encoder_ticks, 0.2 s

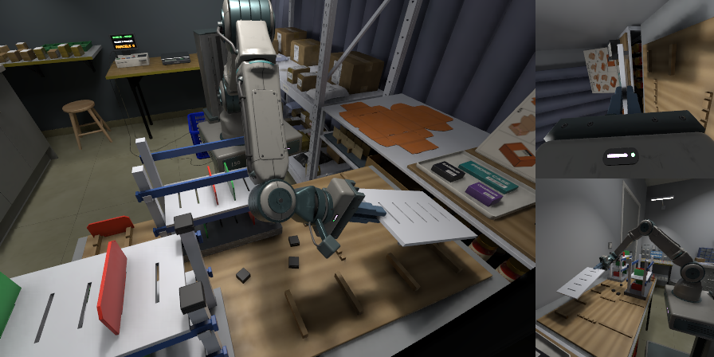R joints 11 45 -4 91 80 77 -47, 671 64 1052, 27 91 -32, -5 -32 -95, 8. Torso joints 556. Base. Camera 881 -273 1420, -70 33 -63, 44 90 -1
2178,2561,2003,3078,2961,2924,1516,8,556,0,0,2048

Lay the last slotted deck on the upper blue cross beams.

2220,2511,1994,3124,2940,2974,1511,0,556,0,0,2048
